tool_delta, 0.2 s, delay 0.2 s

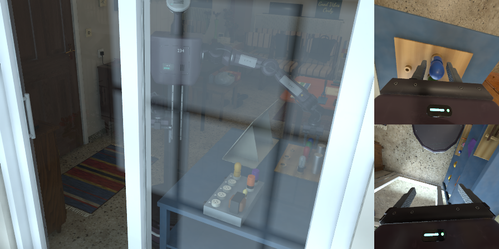R -122 834 1689, 0 100 0, 100 0 -9, 110. L 743 907 1834, 0 100 0, 94 0 -34, 51. Base. Camera 961, 1 40 91, 100 -3 0

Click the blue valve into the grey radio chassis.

R500500500 L500500500500500500462 B500500500
